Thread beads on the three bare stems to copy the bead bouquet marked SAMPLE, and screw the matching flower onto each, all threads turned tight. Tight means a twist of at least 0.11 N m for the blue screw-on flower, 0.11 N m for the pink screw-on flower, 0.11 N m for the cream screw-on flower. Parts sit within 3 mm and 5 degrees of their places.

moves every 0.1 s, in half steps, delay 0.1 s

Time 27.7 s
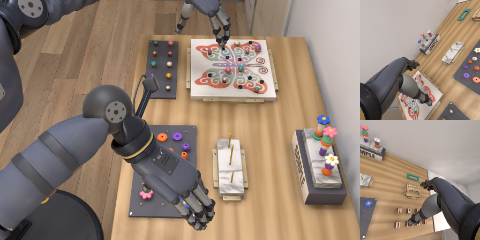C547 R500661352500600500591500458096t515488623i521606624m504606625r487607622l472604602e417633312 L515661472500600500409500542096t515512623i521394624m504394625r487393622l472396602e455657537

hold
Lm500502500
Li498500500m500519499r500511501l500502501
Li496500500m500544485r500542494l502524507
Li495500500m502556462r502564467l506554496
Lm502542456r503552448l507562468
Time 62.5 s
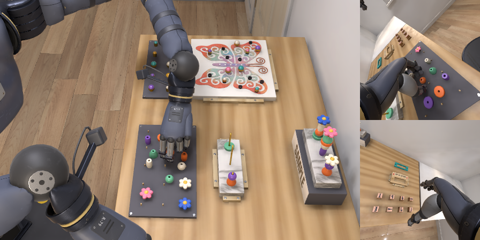C547 R481661324500600500591500458096t515488623i521606624m504606625r487607622l472604602e392637294 L495717426500600500520500598031t515476624i524431625m506431626r490460566l479461560e475644518

Lt500495500i500505500m500506500
L500502500t500495500i500505500m500506500
Lt500496500i500505500m500506500
Lt500496500i500505500m500506500
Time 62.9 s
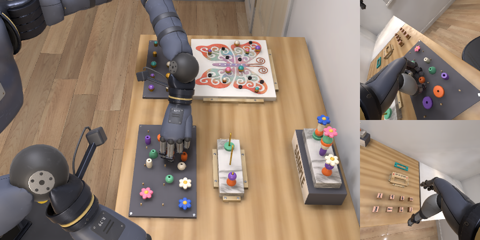C547 R481661324500600500591500458096t515488623i521606624m504606625r487607622l472604602e392637294 L495718426500600500520500598019t515471624i524436625m506437626r490460566l479461560e475644518

Lt500501500i500505500m500501499
Lt500496499i500501500m500502499l500500499
L500494500t501491498i499502499m500503498r500500498l500499498
L500484500t501488496i499502498m500504498r500500497l501500497
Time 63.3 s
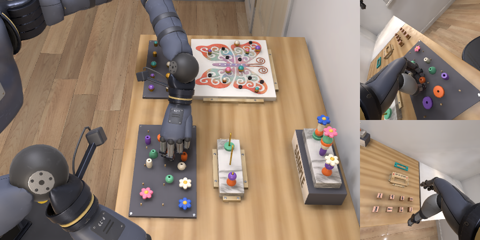C547 R481661324500600500591500458096t515488623i521606624m504606625r487607622l472604602e392637294 L495718426500600500520500598016t515471625i524440626m506441625r490460566l479461560e475644518

L500476500500496500500t501490497i499504498l501500497
L502470500500490500500t501490497i499506498m500506498r500500497l501500497
L506466500500480500500r500500497e491478512
L510466502500474500500l500500498e490476510
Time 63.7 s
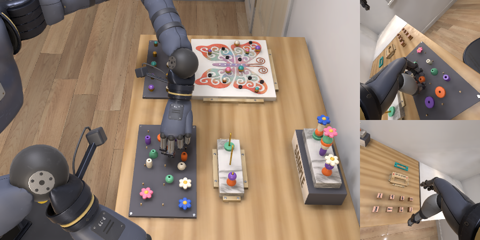C547 R481661324500600500591500458096t515488623i521606624m504606625r487607622l472604602e392637294 L496714426500600500516500599013t515468624i523439625m506441625r490460563l479461556e474643519

L518466503500468500500t500489497r500500497l500500498
L524468503500466500500l500500498
L530470501500466500500r500499497l500499498
L534474502500466500500t500488497l500499498
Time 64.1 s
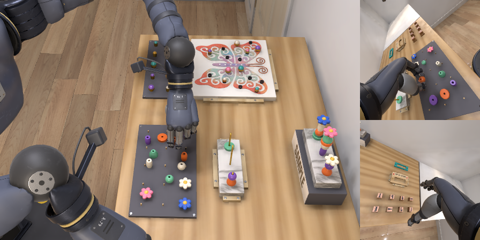C547 R481661324500600500591500458096t515488623i521606624m504606625r487607622l472604602e392637294 L499707426500600500494500600013t515468624i523439625m506441625r490460559l479461554e472638522

L536476502500464500500
L538478502500464500500r500499499l500499499
L538482502500466500500
L540482502500466500500
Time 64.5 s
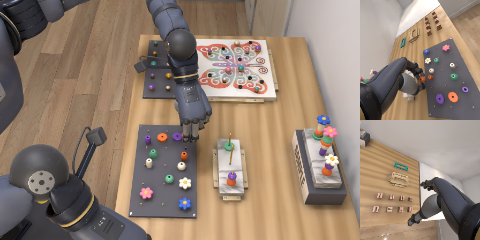C547 R481661324500600500591500458096t515488623i521606624m504606625r487607622l472604602e392637294 L507702427500600500469500595013t515468624i523439625m506441625r490459557l479460552e471636522

L540484504502464500500r499499499l500499499e506480490
L540486504502464498500
L542488502500464498500
L542490502500466500500
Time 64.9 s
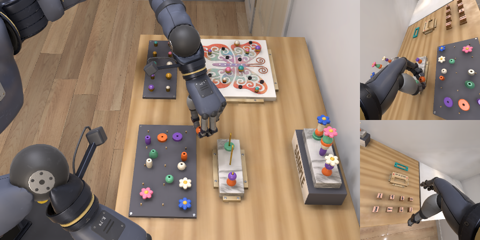C547 R481661324500600500591500458096t515488623i521606624m504606625r487607622l472604602e392637294 L516698427500600500445500584013t515468624i523439625m506441625r490458556l478458551e473633520

L542490504500466500500
L542490504500464500500
L542492504500464498500
L540494502500466498500
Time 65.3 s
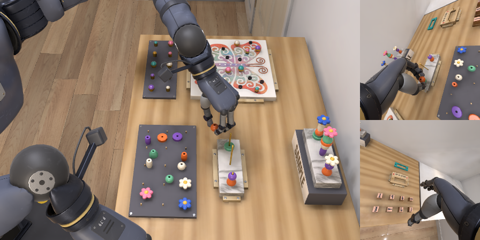C547 R481661324500600500591500458096t515488623i521606624m504606625r487607622l472604602e392637294 L525696428500600500426500567013t515468624i523439625m506441625r490458556l478458551e475632516

L534496502500472500500
L528498503500476500500
L518500501500484500500
L512500501500490500500e505490488
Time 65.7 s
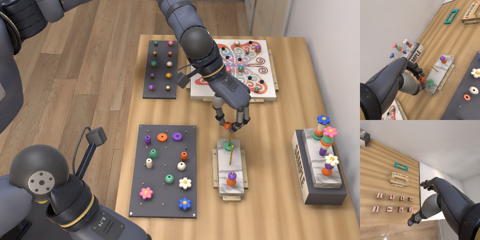C547 R481661324500600500591500458096t515488623i521606624m504606625r487607622l472604602e392637294 L532695428500600500413500549013t515468624i523439625m506441625r490458556l478458551e477631513

Le504492492
L502500500502498498500
hold
L500500498500500500500
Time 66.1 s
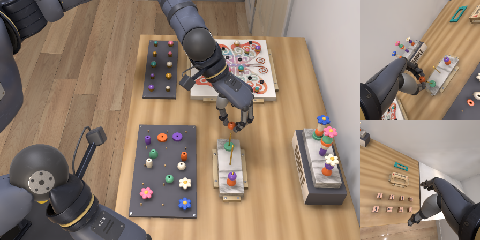C547 R481661324500600500591500458096t515488623i521606624m504606625r487607622l472604602e392636294 L534695429500600500411500545013t515468624i523439625m506441625r490458556l478458551e478630511

hold
hold
hold
L502510502507500512500
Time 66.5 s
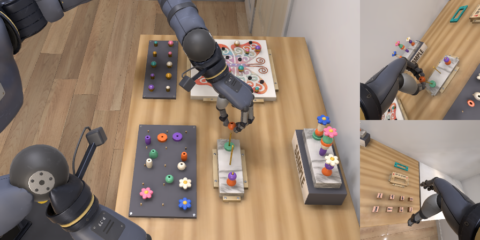C547 R481661324500600500591500458096t515488623i521606624m504606625r487607622l472604602e392637294 L534695428500600500411500545013t515468624i523439625m506441625r490458556l478458551e478630511

L504522502511500521500
L502522500509500516500
L500516498504500506500
L498512500
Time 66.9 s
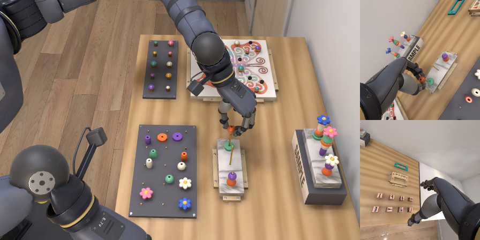C547 R481662324500600500591500458096t515488623i521606624m504606625r487607622l472604602e392636294 L534699428490599506411489545013t515468624i523439625m506441625r490458556l478458551e480630507

L500512502
L500514502
L500516500
L500520498
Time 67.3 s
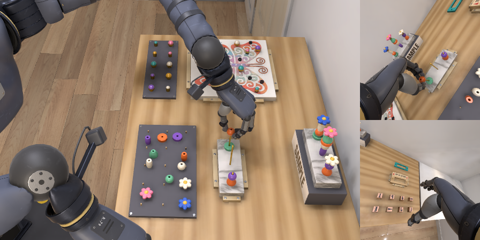C547 R481661324500600500591500458096t515488623i521606624m504606625r487607622l472604602e392636294 L534702429490599506411488544013t515468624i523439625m506441625r490458556l478458551e480631506

L500524500
L500528500
L500528500
L500528500
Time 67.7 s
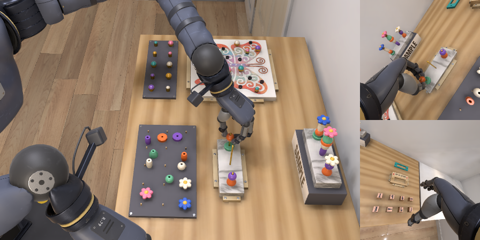C547 R481661324500600500591500458096t515488623i521606624m504606625r487607622l472604602e392636294 L534707429490599506411488544013t515468624i523439625m506441625r490458556l478458551e481633505

L500526500t500491498i500504499m500504499r500499500e504506494
L498520500t500497500i500501500m500501500e502502496
L500510500t500501500i500499500m500499500r500501500
Lt500502500i499498500m500498500r500501500
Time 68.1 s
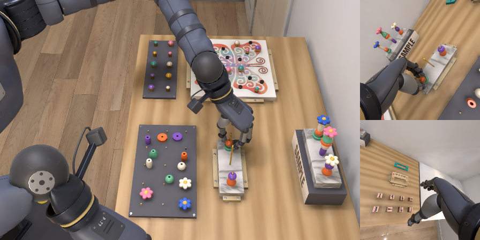C547 R481662324500600500591500458096t515488623i521606624m504606625r487607622l472604602e392637294 L534712429490599506411488544014t515469625i524439625m506441626r490457556l478458551e482634504

Lt500503500i500496500m500496500
Lt500504500i500495500m500495500
Lt500505500i500495500m500491500r500500503l500502504
Lt500503500i500497500m500491500r500501503l500501503
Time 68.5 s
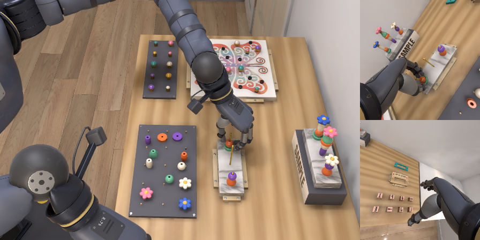C547 R481661324500600500591500458096t515488623i521606624m504606625r487607622l472604602e392637294 L534712429490599506411488544022t515473625i524434625m506437625r490458556l478458551e482635504

Lm500496500r500501507l501502506
L500496500
L500482500m500502500l500500503
L498462500498500498500r500500502l500500502
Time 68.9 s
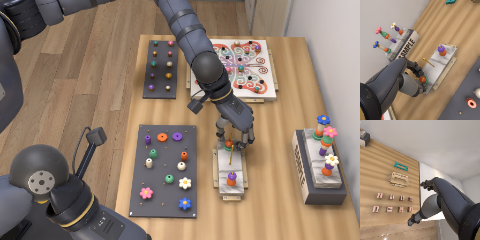C547 R481661324500600500591500458096t515488623i521606624m504606625r487607622l472604602e392637294 L534712429490599506411488544028t515475625i524432625m506431625r490460563l479461557e482635504

L494442498498502496500r500500502l500500502
L484432497498506496500t500499500r500500502
L449448488498514498500e483478525
L415476480498524500500e481486531
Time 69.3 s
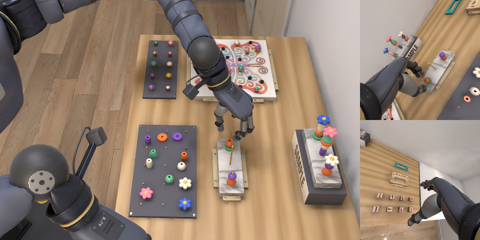C547 R481661324500600500591500458096t515488623i521606624m504606625r487607622l472604602e392637294 L532700428493600504412491547027t515474625i524432625m506432625r490460565l478461559e480631508

L399496475496528500500e483496529
L397504475496530498500e485502527
L395512475496530498500e489506521
L397518475498528500500
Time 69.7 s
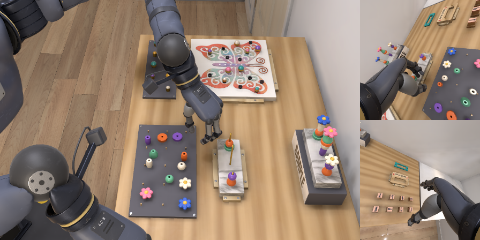C547 R481661324500600500591500458096t515488623i521606624m504606625r487607622l472604602e392637294 L510699423495600503424494565027t515474625i524432625m506432625r490460566l478461559e476630513

L399526475498528500500
L403530477496528500500
L419532482496524500500
L439532487498520498500
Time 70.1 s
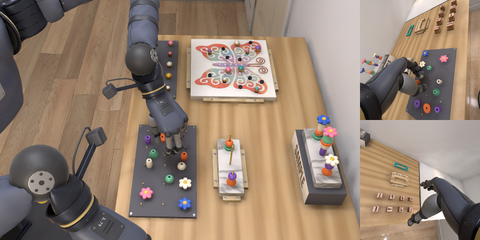C547 R481661324500600500591500458096t515488623i521606624m504606625r487607622l472604602e392637294 L489705418496600502439496579027t515474625i524432625m506432625r490460566l478461559e476633515

L461528490498514498500
L478522493498508498500
L490514498498504498500
L496506500498502498500
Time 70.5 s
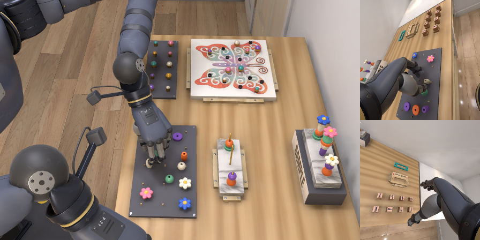C547 R481661324500600500591500458096t515488623i521606624m504606625r487607622l472604602e392637294 L482710416498600501446498584027t515474625i524432625m506432625r490460566l478461559e477636513

L500502500498502498500
L500500500498500498500e500494498
Le500492498
hold
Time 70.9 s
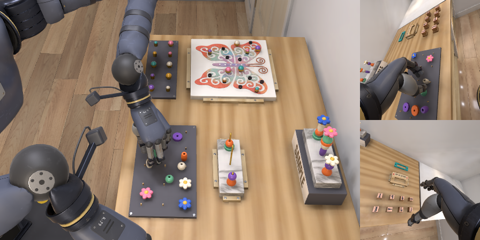C547 R481661324500600500591500458096t515488623i521606624m504606625r487607622l472604602e392637294 L482710416500600500446500584027t515474625i524432625m506432625r490460566l478461559e477637514

hold
hold
L500512500
L500524500
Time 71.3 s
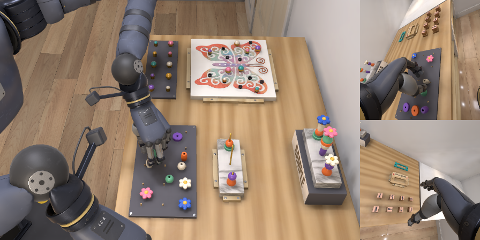C547 R481661324500600500591500458096t515488623i521606624m504606625r487607622l472604602e392637294 L482711416500600500446500584027t515474625i524432625m506432625r490460566l478461559e477636514

L500526500
L500524500
L500518500
L498512500t500494500i500504500m500504500
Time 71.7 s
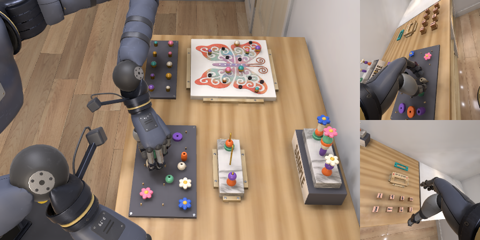C547 R481661324500600500591500458096t515488623i521606624m504606625r487607622l472604602e392637294 L482716416500600500446500584027t515474625i524432625m506432625r490460566l478461559e478639513

L500508500i500505500m500505500
Lt500494500i500505500m500505500
Lt500494500i500505500m500505500
Lt500494500i500505500m500505500
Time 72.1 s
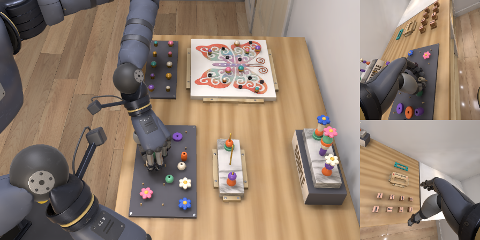C547 R481661324500600500591500458096t515488623i521606624m504606625r487607622l472604602e392637294 L482717416500600500446500584016t515468625i524437625m506437625r490460566l478461559e478640512

Lt500494500i500505500m500505500
Lt500499499m500501500
Lt500494498i500502499m500502499
L500494502t501489496i499503498m500504497r500500498l501500498
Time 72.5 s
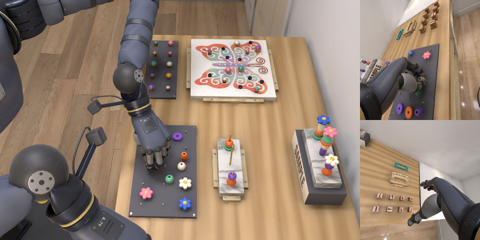C547 R481661324500600500591500458096t515488623i521606624m504606625r487607622l472604602e392637294 L482717416500600500446500584010t515466625i524441626m506440626r490460566l478461559e478640512

L500484502t501486495i499504498m500505497r500500497
L504466502500496500500t501487496i499505498l501499497
L512452501500490500500t501489496i499506498m500505498r500500497
L534444508500484500500r500500497l500500498
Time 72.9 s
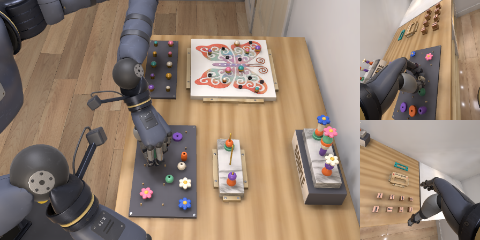C547 R481661324500600500591500458096t515488623i521606624m504606625r487607622l472604602e392637294 L483713417500600500444500583008t515463624i524440625m506440625r490460563l479460557e478639513

L559442515500478500500l500500498
L581448520500474500500r500500497l500500498e488472511
L595456523502472500500
L601464525502472500500m499506498r500499497l500499498
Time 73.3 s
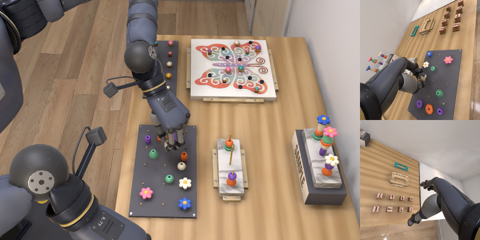C547 R481661324500600500591500458096t515488623i521606624m504606625r487607622l472604602e392637294 L496701420500600500431500573008t515463624i524440625m507440625r490460560l479460554e475633516

L603472525500472500500
L605478525500472498500
L603482525500472498500t501490497r500499498l500499498e509488482
L589488522500476500500
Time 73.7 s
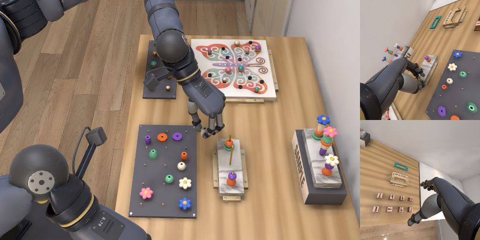C547 R481661324500600500591500458096t515488623i521606624m504606625r487607622l472604602e392637294 L519696425500600500418500557007t516463624i524441625m506441625r490459557l478459552e475631516

L571492517500480500500
L547498512502486498500
L530500509500492498500
L516500505500496498500
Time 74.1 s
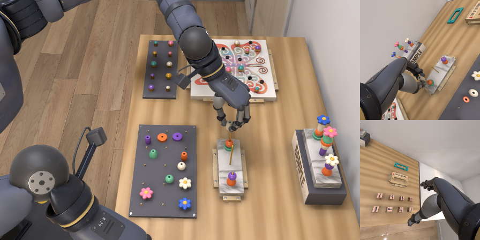C547 R481661324500600500591500458096t515488623i521606624m504606625r487607622l472604602e392637294 L532694428500600500411500546007t516463624i524441625m506441625r490458556l478458551e477630512

L508500502
hold
Lt499490497r499499500
hold
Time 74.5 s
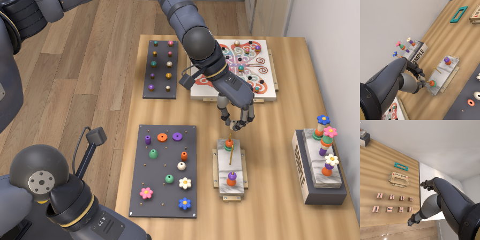C547 R481661324500600500591500458096t515488623i521606624m504606625r487607622l472604602e392637294 L534694429500600500411500545007t516463624i524441625m506441625r490458556l478458551e478630511

hold
hold
L496510502496500492500
L492522502493500486500
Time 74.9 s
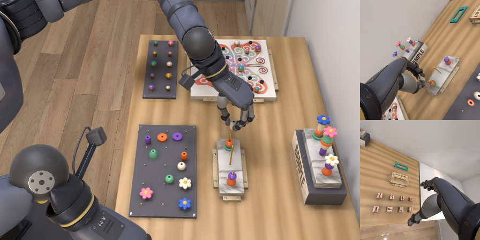C547 R481661324500600500591500458096t515488623i521606624m504606625r487607622l472604602e392637294 L534694428501600500411501545007t515463624i524441625m506441625r489457556l478458551e478630511

L492524504495500488500
L498516502
L500512500
L500514498
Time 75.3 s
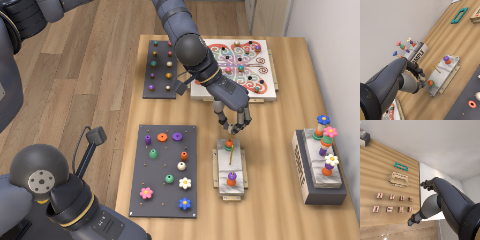C547 R481661324500600500591500458096t515488623i521606624m504606625r487607622l472604602e392637294 L533699429508600497411508545007t515463624i524441625m506441625r489457556l478458551e477633514

L500514500
L500514500
L500516500
L498520500
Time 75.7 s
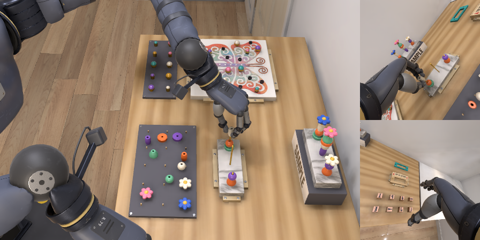C547 R481661324500600500591500458096t515488623i521606624m504606625r487607622l472604602e392637294 L533702429507600497411508545007t515463624i524441625m506441625r489457556l478458551e477634514

L498522500
L500520500t500493498i499504499m500504498e504500494
L500516500t500497499i500501499m500502499
L500508500t500501500i500499500m500499500
